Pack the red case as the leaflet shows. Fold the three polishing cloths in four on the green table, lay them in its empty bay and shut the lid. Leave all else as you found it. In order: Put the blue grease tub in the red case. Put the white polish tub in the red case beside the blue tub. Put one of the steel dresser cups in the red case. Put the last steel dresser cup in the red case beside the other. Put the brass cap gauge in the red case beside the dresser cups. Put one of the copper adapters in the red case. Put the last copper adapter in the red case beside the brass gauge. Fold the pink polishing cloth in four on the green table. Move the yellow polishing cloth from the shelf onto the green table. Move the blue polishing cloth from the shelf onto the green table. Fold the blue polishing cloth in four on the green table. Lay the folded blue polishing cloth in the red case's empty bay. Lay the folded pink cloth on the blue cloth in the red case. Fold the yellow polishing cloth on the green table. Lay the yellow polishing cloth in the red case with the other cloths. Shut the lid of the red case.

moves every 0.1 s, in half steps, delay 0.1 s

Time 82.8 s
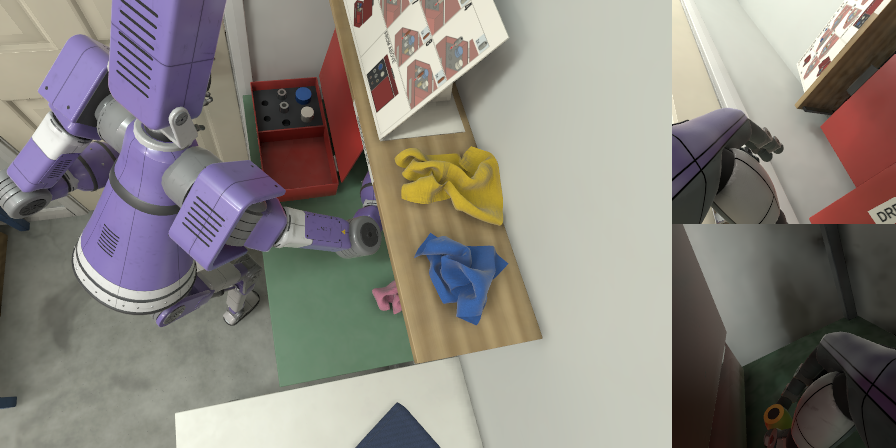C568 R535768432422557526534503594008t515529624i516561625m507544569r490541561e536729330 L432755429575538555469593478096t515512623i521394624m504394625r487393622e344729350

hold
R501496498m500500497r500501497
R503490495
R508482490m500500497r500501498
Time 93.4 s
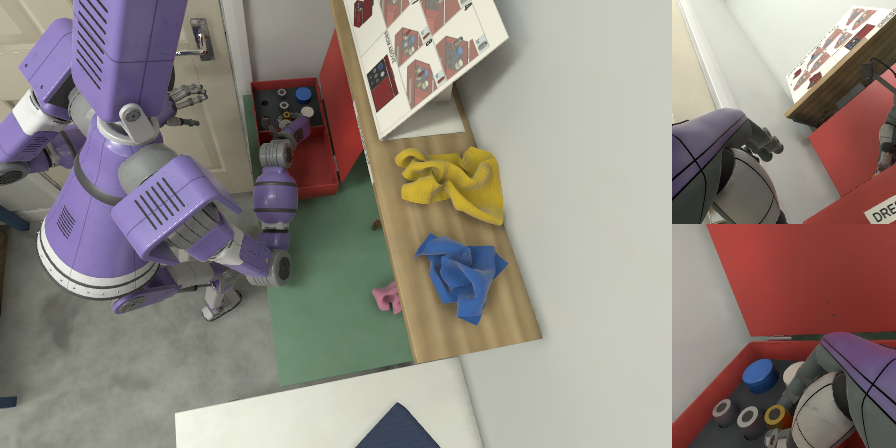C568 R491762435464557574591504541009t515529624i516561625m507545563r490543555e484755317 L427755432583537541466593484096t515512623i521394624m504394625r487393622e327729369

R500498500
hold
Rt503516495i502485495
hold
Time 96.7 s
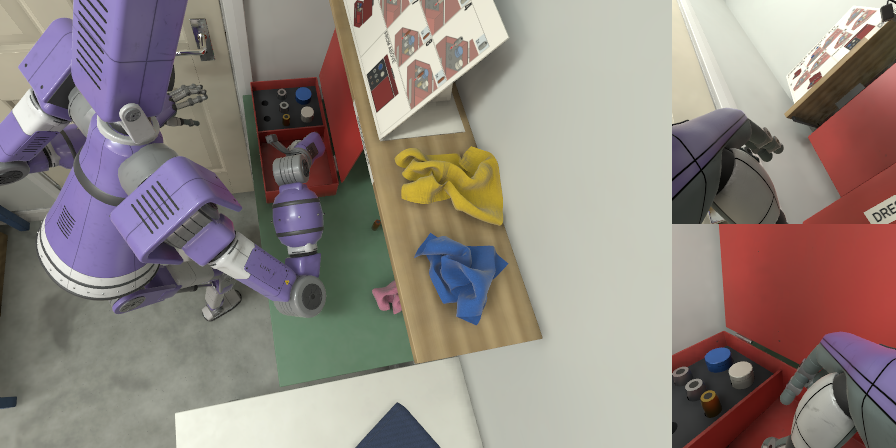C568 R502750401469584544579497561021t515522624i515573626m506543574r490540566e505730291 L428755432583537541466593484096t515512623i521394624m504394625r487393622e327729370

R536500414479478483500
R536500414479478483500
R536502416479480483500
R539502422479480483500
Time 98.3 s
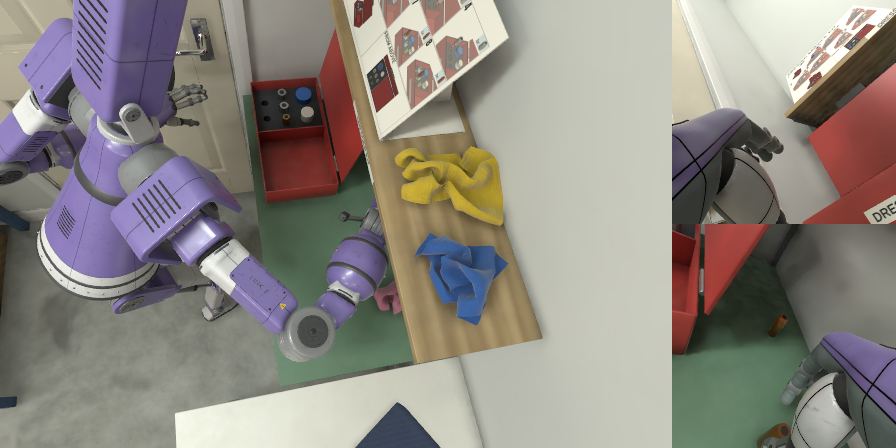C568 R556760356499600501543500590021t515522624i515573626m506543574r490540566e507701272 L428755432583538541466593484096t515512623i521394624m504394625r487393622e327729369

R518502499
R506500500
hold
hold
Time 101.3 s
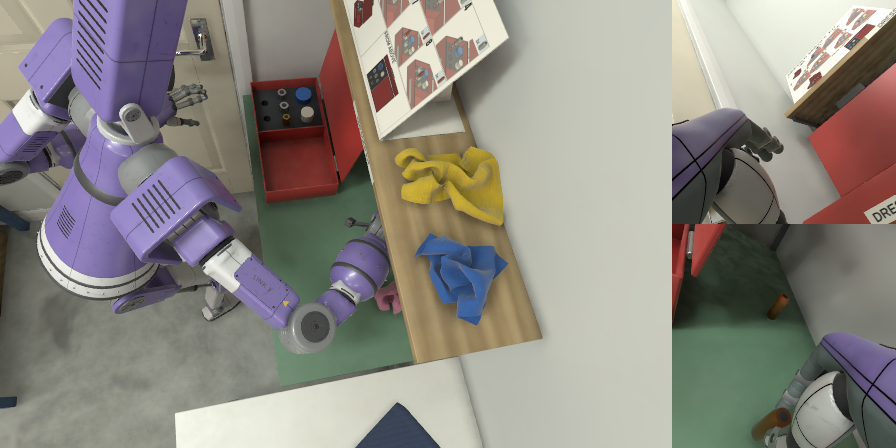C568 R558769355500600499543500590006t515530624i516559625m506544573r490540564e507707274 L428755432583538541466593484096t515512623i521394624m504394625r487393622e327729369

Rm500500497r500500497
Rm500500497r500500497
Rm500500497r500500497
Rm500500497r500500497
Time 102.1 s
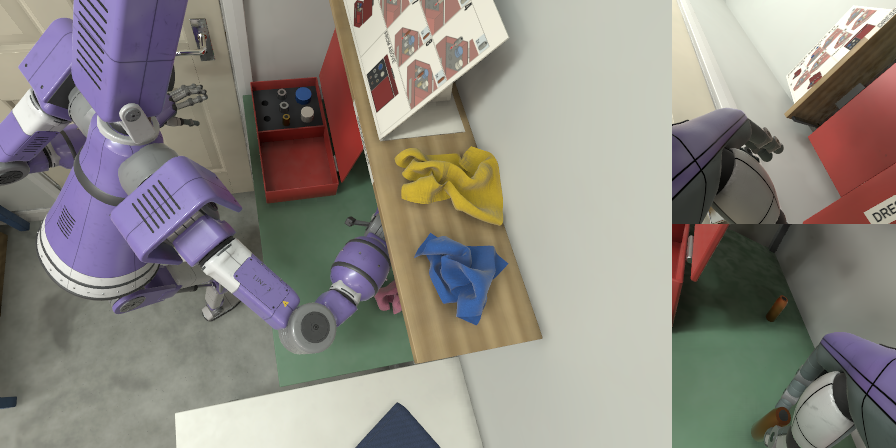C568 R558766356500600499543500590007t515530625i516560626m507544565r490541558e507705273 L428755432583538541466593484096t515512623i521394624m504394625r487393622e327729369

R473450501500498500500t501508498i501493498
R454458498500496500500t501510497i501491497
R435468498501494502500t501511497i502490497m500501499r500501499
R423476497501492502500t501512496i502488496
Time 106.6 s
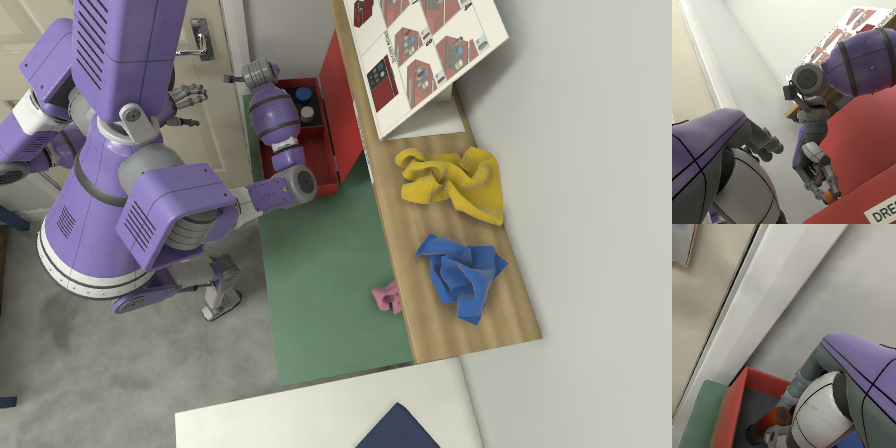C568 R473757453500600500511500599006t515531624i516559626m507545563r490543556e497732362 L428755432583538541466593484096t515512623i521394624m504394625r487393622e327729369

R500506500
R500502500
hold
hold
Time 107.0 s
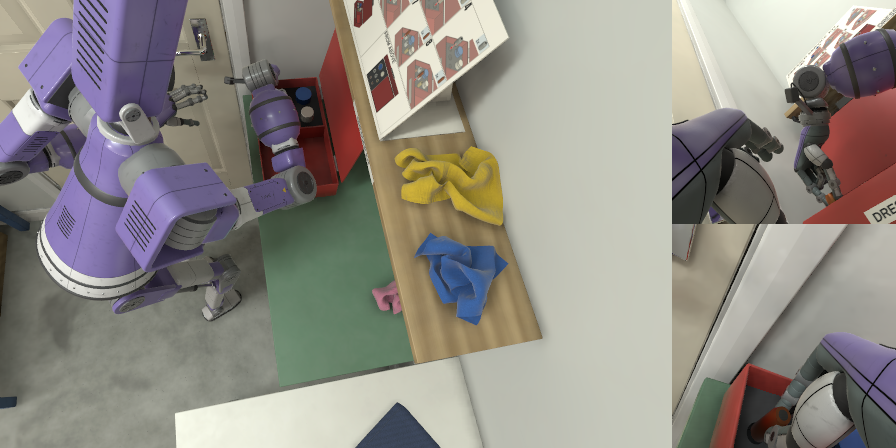C568 R473758453500600500511500599006t515531624i516559626m507545563r490543556e497732362 L428755432583538541466593484096t515512623i521394624m504394625r487393622e327729369

hold
R500502500
R500506500
R500508500
R500508500
R499510498
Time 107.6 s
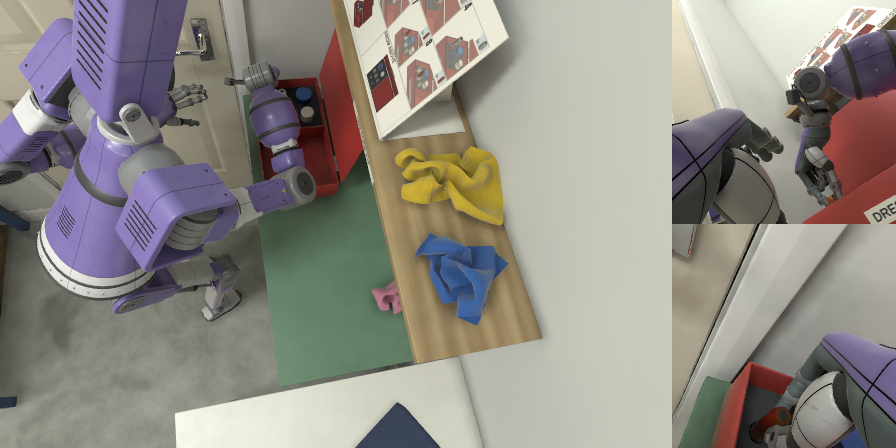C568 R473760454500600500511500599006t515531624i516559626m507545563r490543556e497733362 L428755432583538541466593484096t515512623i521394624m504394625r487393622e327729369

R499510498
R498508501
R501508502
R500508500
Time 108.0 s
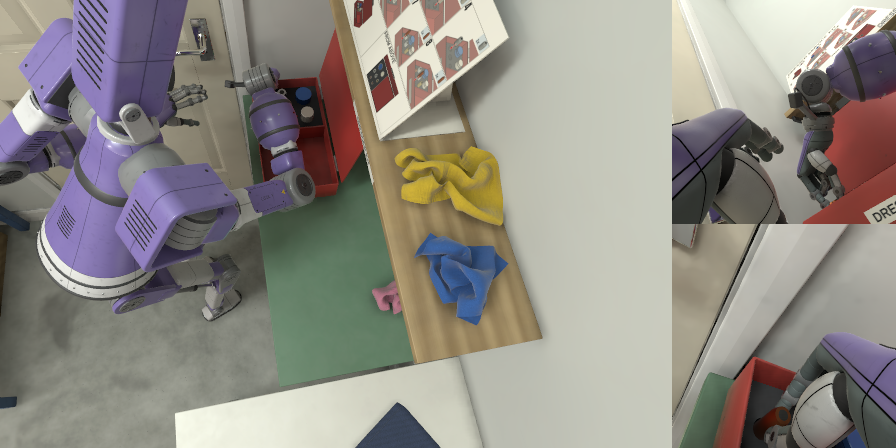C568 R473762453500600500511500599006t515531624i516559626m507545563r490543556e496734361 L428755432583538541466593484096t515512623i521394624m504394625r487393622e327729369

R500508500499500502500
R498508501
R498510501500500500500
R500510500
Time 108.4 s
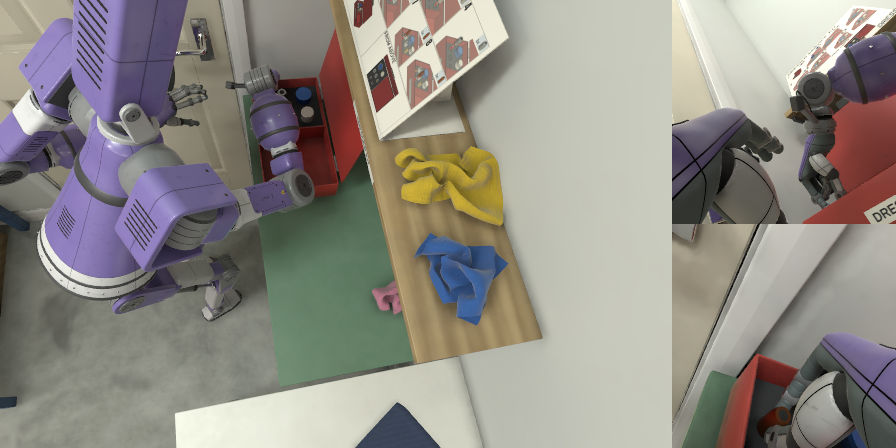C568 R473764453500600500511500599006t515531624i516559626m507545563r490543556e496734361 L428755432583538541466593484096t515512623i521394624m504394625r487393622e327729369

R502508499
R500506500
hold
R500500500
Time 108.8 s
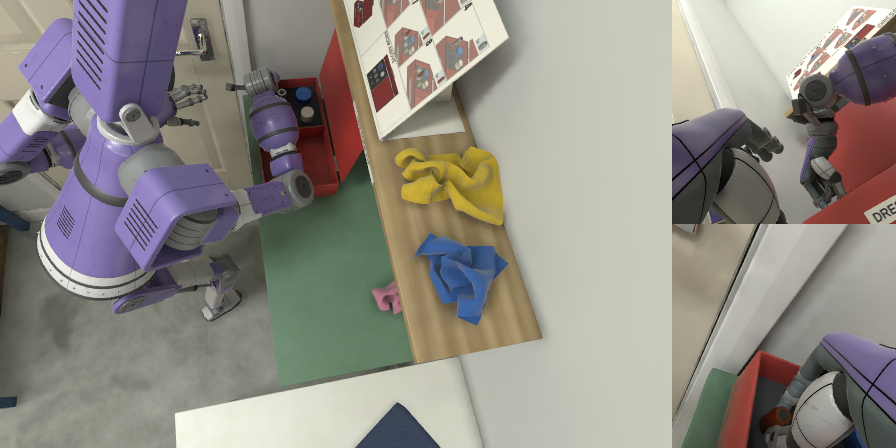C568 R473765453500600500511500599006t515531624i516559626m507545563r490543556e495735361 L428755432583538541466593484096t515512623i521394624m504394625r487393622e327729369

hold
hold
R500500500
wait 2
Rt501511497i502489496
Rt500504499i500496499
Rt500499500i500501500
Rt500499500i500501500
Rt500498500i500502500
Rt500498500i499502500
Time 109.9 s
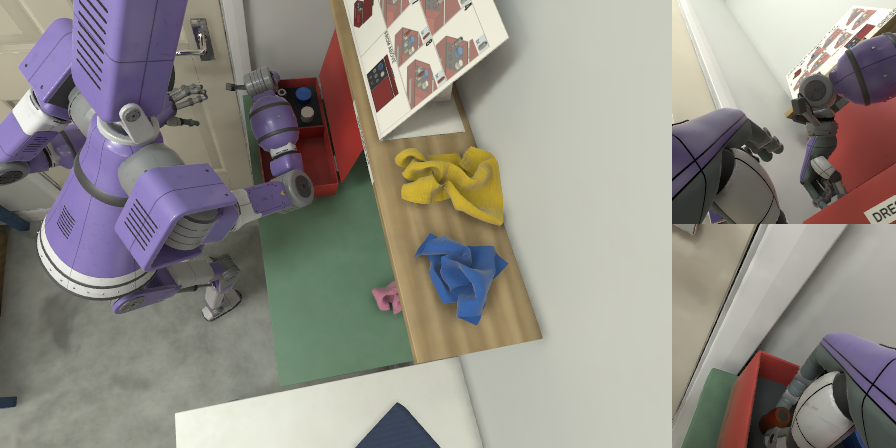C568 R473765454500600500511500599010t515528624i516561626m507545563r490543556e495735361 L428755432583538541466593484096t515512623i521394624m504394625r487393622e327729369

Rt500495500i499507500m500500502r500499501
Rt500495500i500508500m500501504r500499505
Rt500497500m500500505r500499505
Rm500498507r500499506
Rr500499505
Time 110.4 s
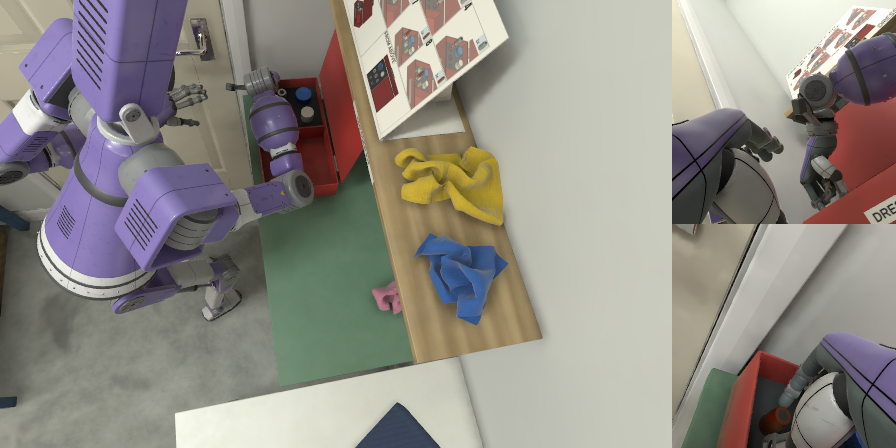C568 R473765454500600500511500599018t515524624i515569626m507545567r490542561e495735361 L428755432583538541466593484096t515512623i521394624m504394625r487393622e327729369

Rm500499504r500499504
hold
Rm499500502
hold
Rt500498500i500502500
R500492500t500497500i499503500m500500501
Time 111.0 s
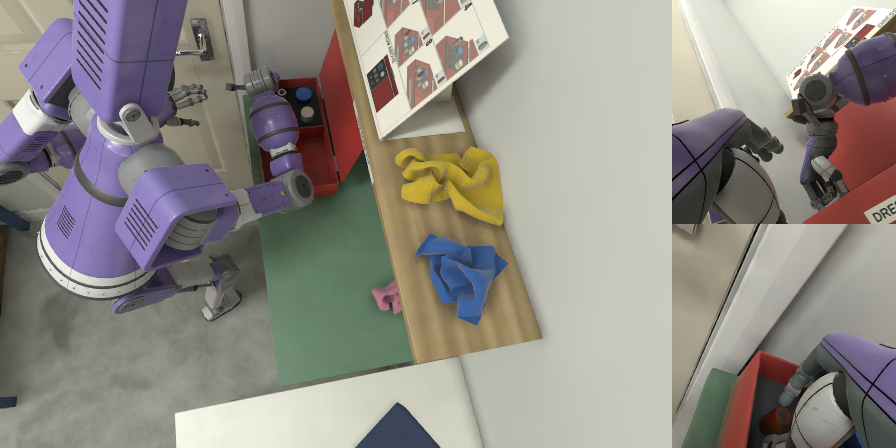C568 R473765454500600500511500599018t515524624i515570626m506543573r490540566e495735361 L428755432583538541466593484096t515512623i521394624m504394625r487393622e327729369

R501482498
R504470493
R510460483
R521458463
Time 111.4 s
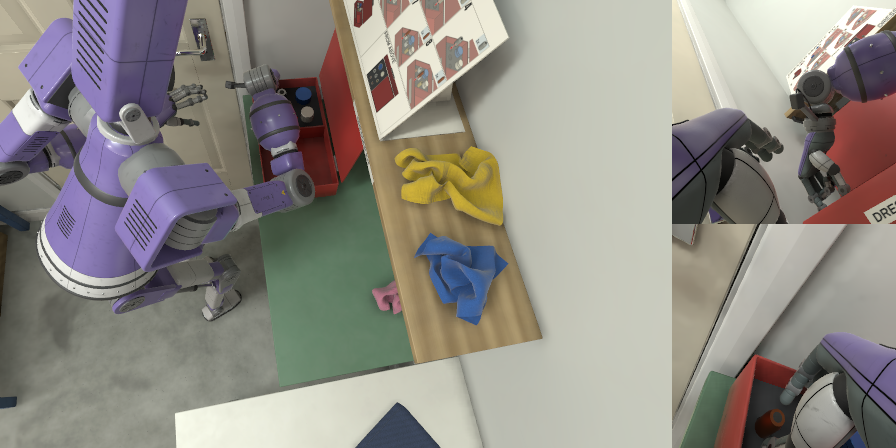C568 R474760452500600500511500599022t515521624i515573626m506543574r490540566e497733360 L428755432583538541466593484096t515512623i521394624m504394625r487393622e327729369

R531466444
R540474430
R543478421
R545488418500500500500
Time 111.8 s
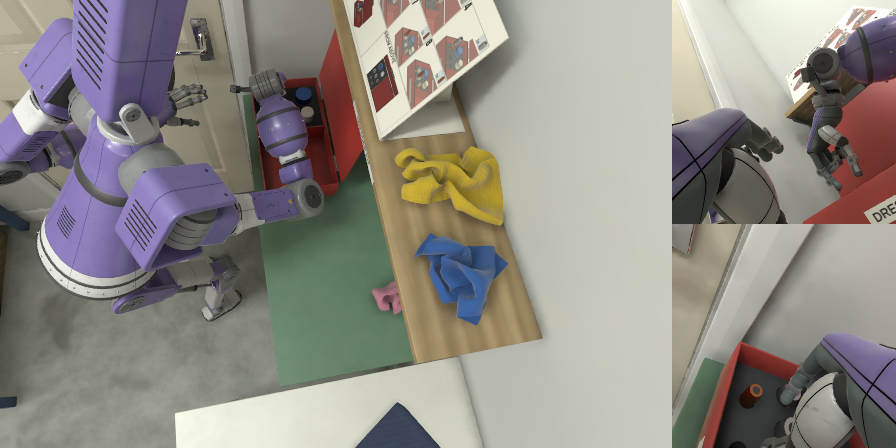C568 R481753438500600500511500599022t515521624i515573626m506543574r490540566e505733349 L428755432583537541466593484096t515512623i521394624m504394625r487393622e327729370

R546496416e536496414
R547500418
R547500418498502501500
R546500416
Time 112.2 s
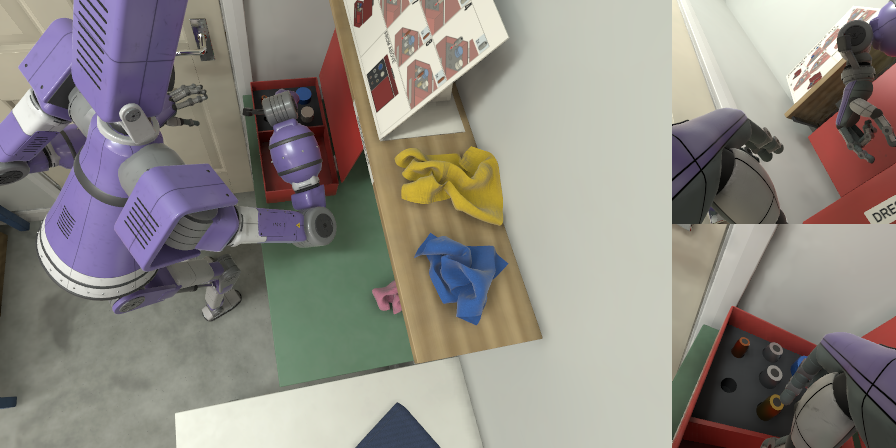C568 R491752419500600501512499599022t515521624i515573626m506543574r490540566e511732329 L428755432583537541466593484096t515512623i521394624m504394625r487393622e327729370

R546500416498502501500
R548502415
R545500418500502500500
R546500416
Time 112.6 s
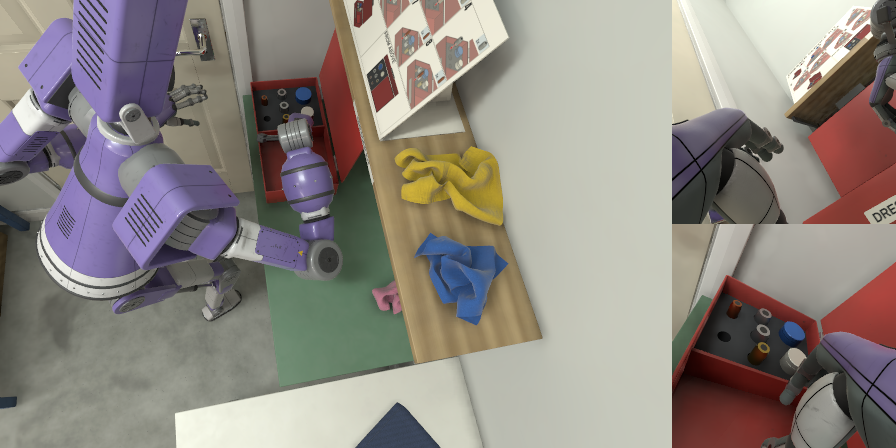C568 R500752403500600501513500599022t515521624i515573626m506543574r490540566e513728307 L428755432583537541466593484096t515512623i521394624m504394625r487393622e327729370

R544500416
R542502417498502501500
R540502415
R539502411
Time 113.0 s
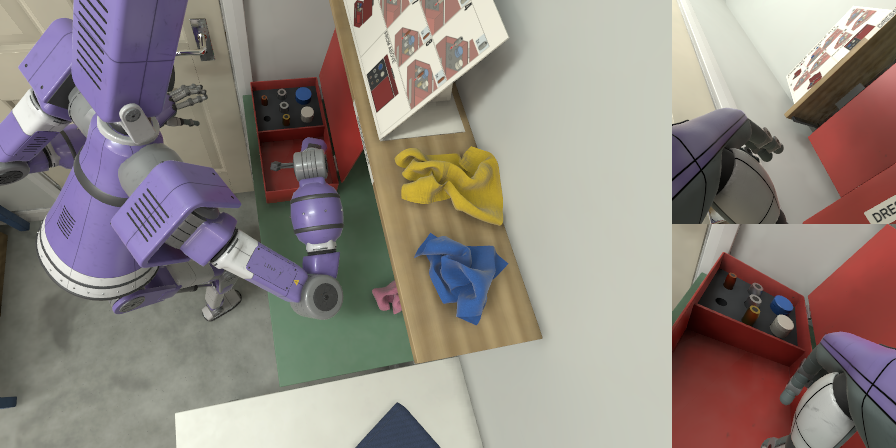C568 R510752382500600500515500599022t515521624i515573626m506543574r490540566e510715284 L428755432583537541466593484096t515512623i521394624m504394625r487393622e327729370

R536502416
R545506420500498500500
R556510428
R567514439500498500500
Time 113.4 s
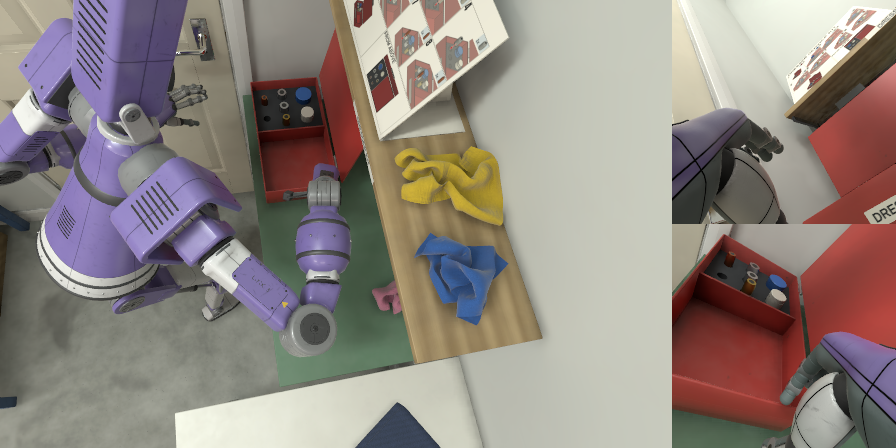C568 R518753367500600500514500599022t515521624i515573626m506543574r490540566e505694268 L427755432583537541466593484096t515512623i521394624m504394625r487393622e327729370

R575516454500496500500
R583518462500494500500
R582516474500492500500
R582514497499488496500
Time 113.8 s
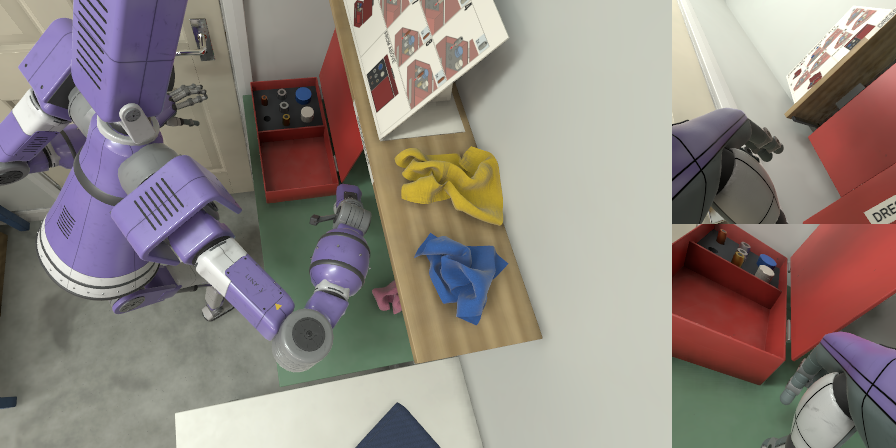C568 R534756357500600501510499599022t515521624i515573626m506543574r490540566e505691268 L428755432583537541466593484096t515512623i521394624m504394625r487393622e327729370

R578510523498482494500e524580545
R577508542498480494500e532586568
R574506555500478492500
R564508564500478492500
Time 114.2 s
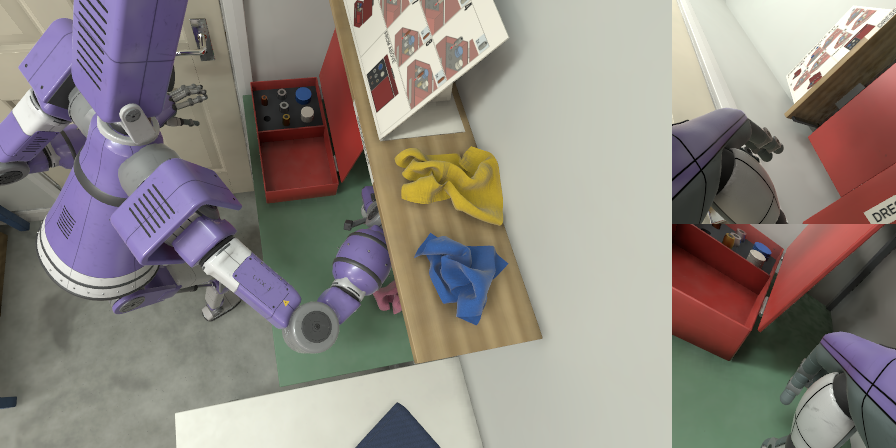C568 R553759364504600501495499600022t515521624i515573626m506543574r490540566e511709281 L428755432583538541466593484096t515512623i521394624m504394625r487393622e327729369

R555504568500480492500
R543504580500482494500
R529504588500484494500
R517504591498486494500
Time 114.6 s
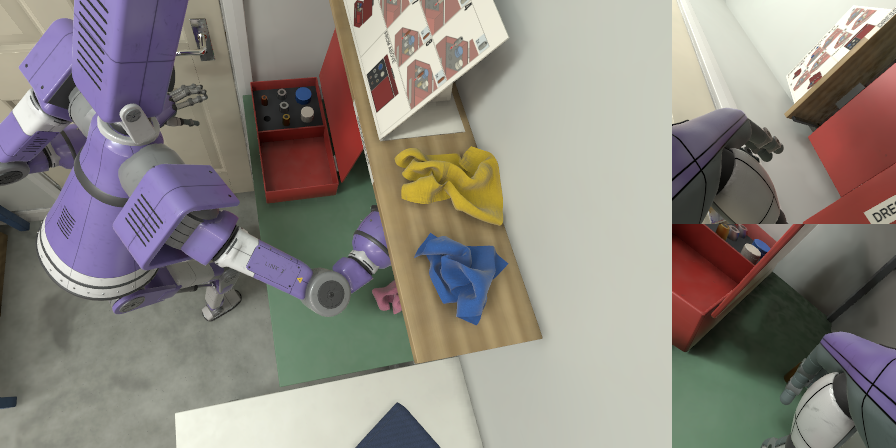C568 R563760380507600502481499598022t515521624i515573626m506543574r490540566e518717303 L428755432583538541466593484096t515512623i521394624m504394625r487393622e327729369

R512502592498486494500
R502500588501488496500
R496500582501492498500
R494500566
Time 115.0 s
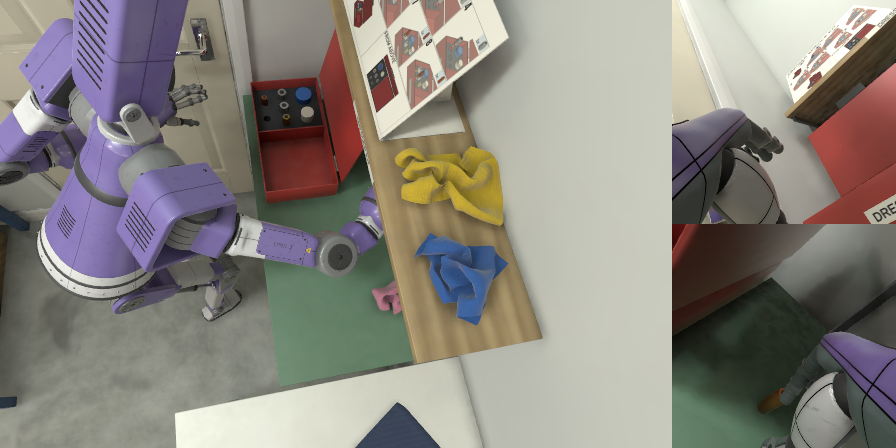C568 R565760397509600503472500596022t515521624i515573626m506543574r490540566e520717323 L428755432583538541466593484096t515512623i521394624m504394625r487393622e327729369

R494500541499498498500
R497500519
hold
hold
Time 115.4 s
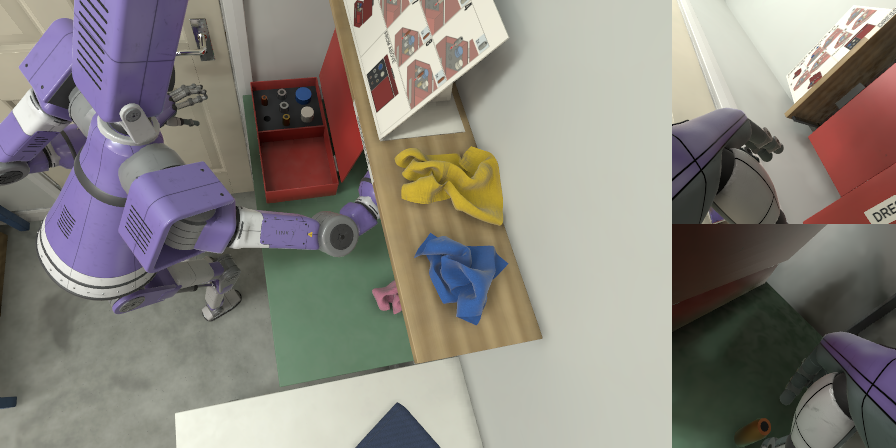C568 R564760405510599503471500596022t515521624i515573626m506543574r490540566e520716328 L428755432583538541466593484096t515512623i521394624m504394625r487393622e327729369

hold
R499504498
R499510498
R499520498502502499500
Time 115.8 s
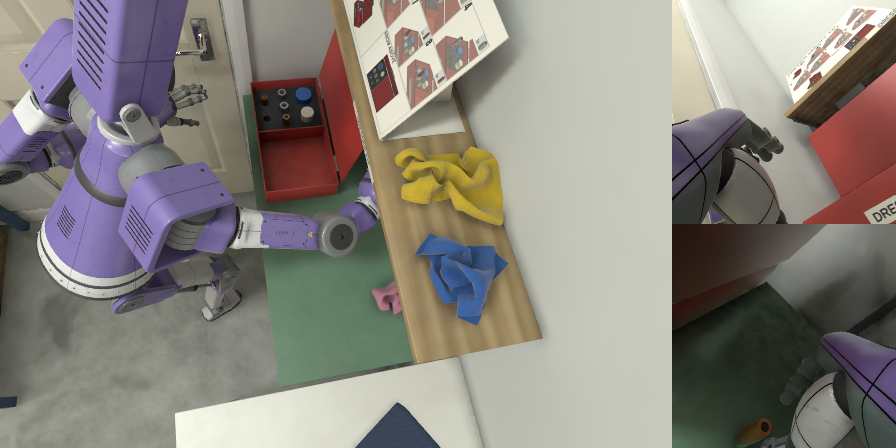C568 R564761405510599503471500596022t515521624i515573626m506543574r490540566e520717328 L428755432583538541466593484096t515512623i521394624m504394625r487393622e327729369

R499526498
R499528498
R499528498
R500522500
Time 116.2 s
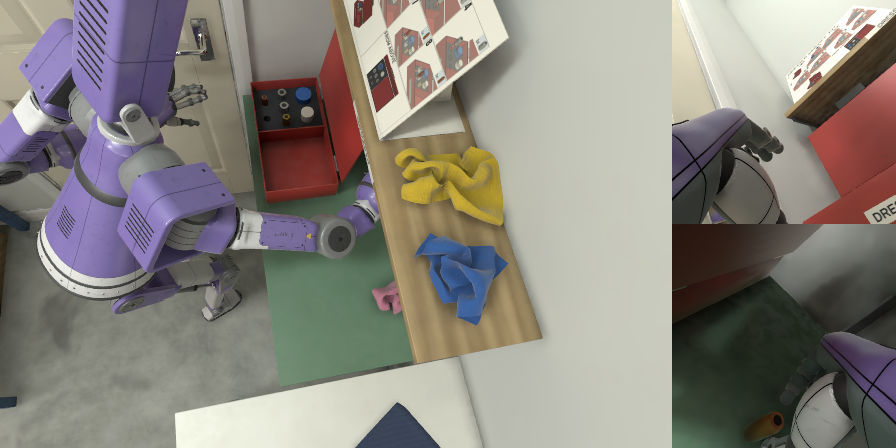C568 R564767404510599504472499596022t515521624i515573626m506543574r490540566e519720327 L428755432583538541466593484096t515512623i521394624m504394625r487393622e327729369

R500514500
hold
hold
hold
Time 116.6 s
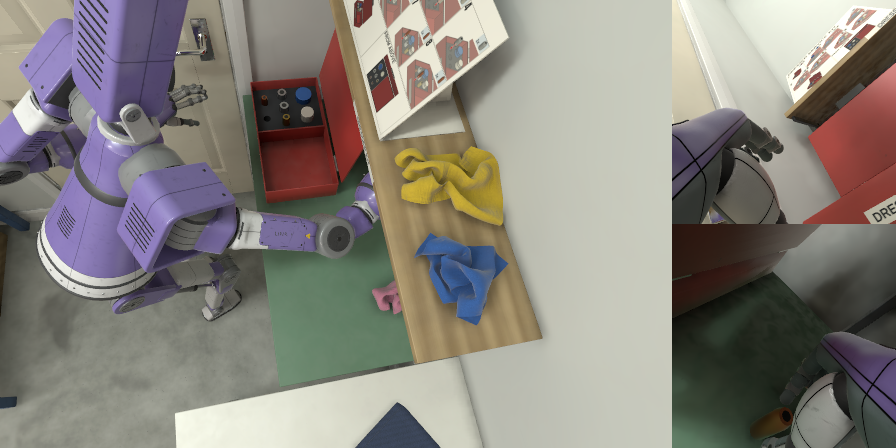C568 R564769405510599504472499596022t515521624i515572626m506543574r490540566e519720328 L428755432583538541466593484096t515512623i521394624m504394625r487393622e327729369

Rt500506500i500493500
hold
Rt500506500i500493500
Rt500505500i501493500
Rt500504500i501493500
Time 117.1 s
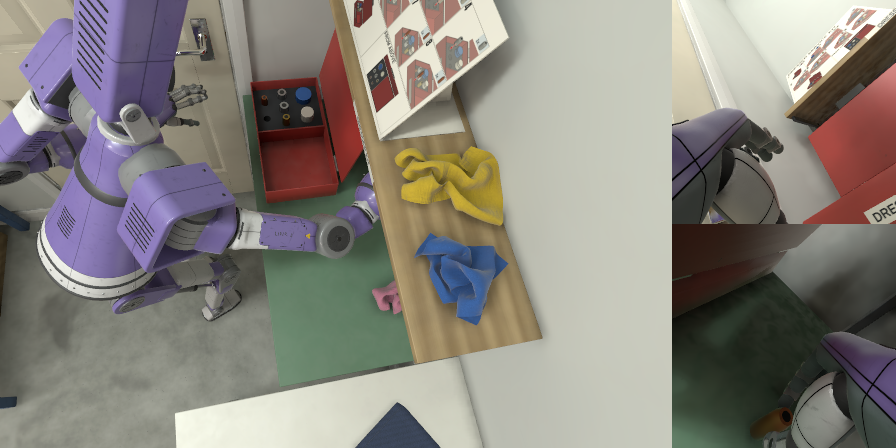C568 R564769405510599504472499596011t515528624i515564626m506543574r490540566e519720328 L428755432583538541466593484096t515512623i521394624m504394625r487393622e327729369

Rt500504500i501492500
Rt500504500
Rt500504499i500494498
Rt501509497i502489496m500500498r500500498
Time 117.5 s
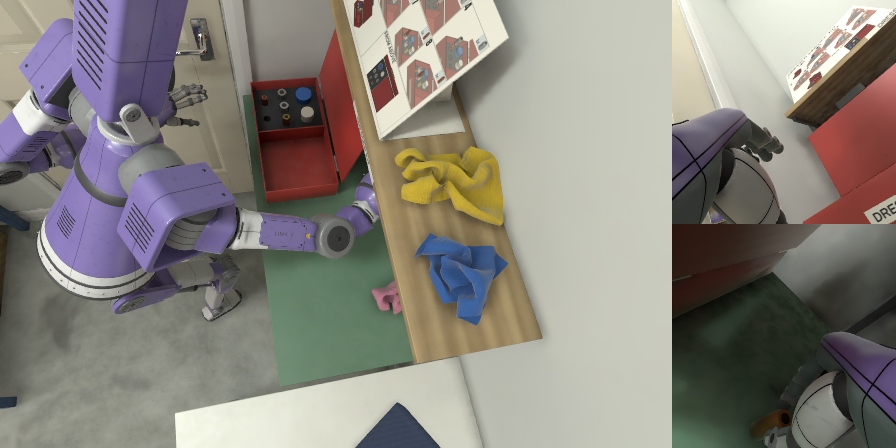C568 R564768405510599504472499596007t515530625i516560627m506543574r490540566e519720328 L427755432583538541466593484096t515512623i521394624m504394625r487393622e327729369

Rt501515495i502485494m500500497r500500497
R500502500m500500497
Rt501516495i502485494m500500497r500500497
Ri503485495m500500497r500500497
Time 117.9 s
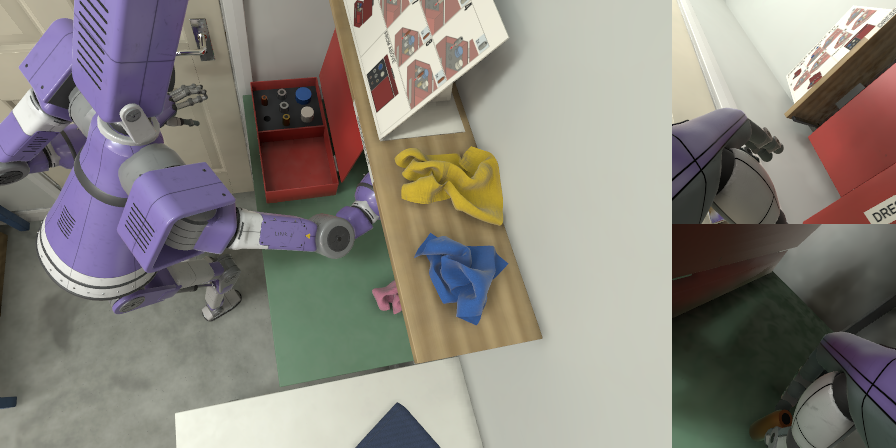C568 R564769405510599504472499596006t515530624i516559626m506544570r490541562e519720328 L428755432583538541466593484096t515512623i521394624m504394625r487393622e327729369

Rt502515496m500500497
Rm500500497r500500497
R499496498
R500490494m500500497r500501497
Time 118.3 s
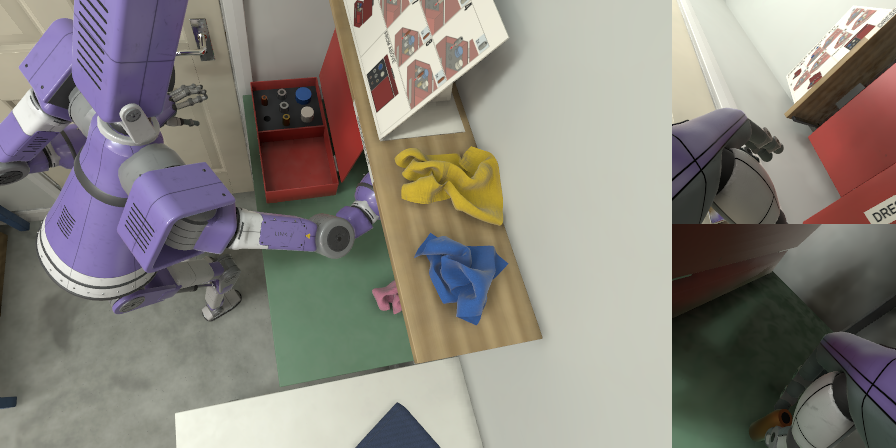C568 R564768404510599504472499596006t515531624i517559626m506544567r490541558e519720327 L428755432583538541466593484096t515512623i521394624m504394625r487393622e327729369

R504480484
R506472469m500500497e508484469
R506472451498502501500r500501499
R508480434498504501500
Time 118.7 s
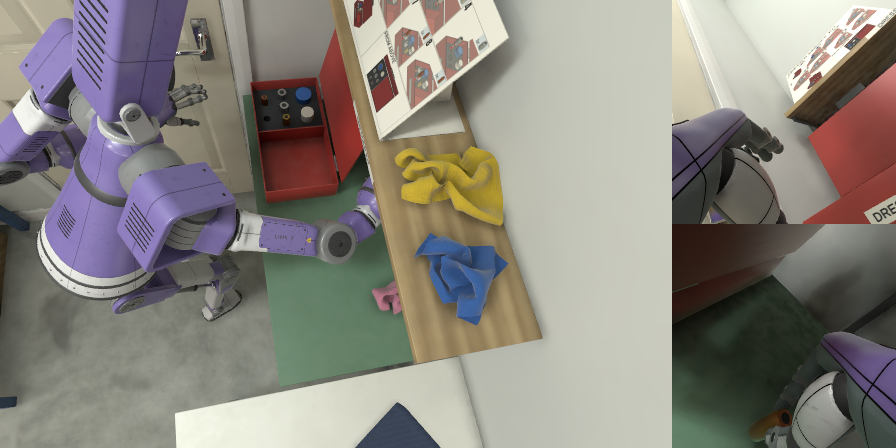C568 R565763396510599503473500596006t515531624i517559626m506544564r490542556e520718321 L428755432583538541466593484096t515512623i521394624m504394625r487393622e327729370

R503488423500508500500m500501499r499501499
R495490417500510500500
R487492417500514500500
R481494418500516500500
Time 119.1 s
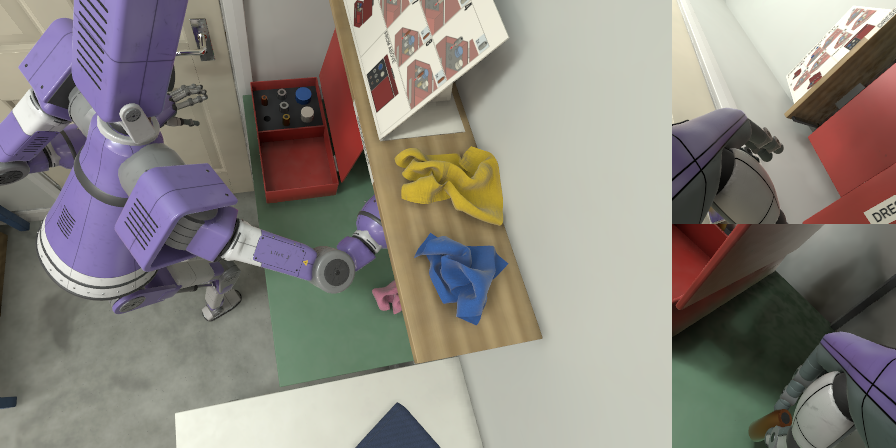C568 R563761378511599502482500598006t515531624i517559626m506545563r489543556e517717302 L428755432583537541466593484096t515512623i521394624m504394625r487393622e327729370

R472492423501516502500
R459490428501516502500t503515495
R446490436498518501500
R435490442498518501500
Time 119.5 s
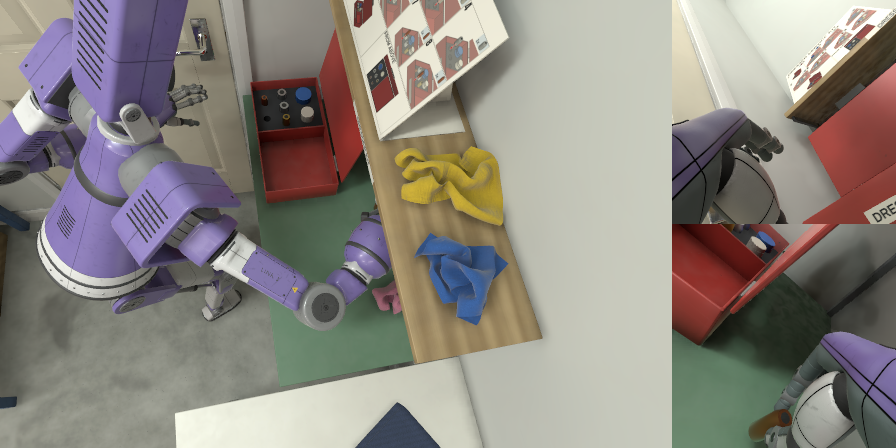C568 R555760365511599500493501600006t515531624i517559626m506545563r489543556e511711282 L428755432583537541466593484096t515512623i521394624m504394625r487393622e327729370

R432488452501518502500
R431486458501518502500
R429482473501514502500
R428476494501508502500
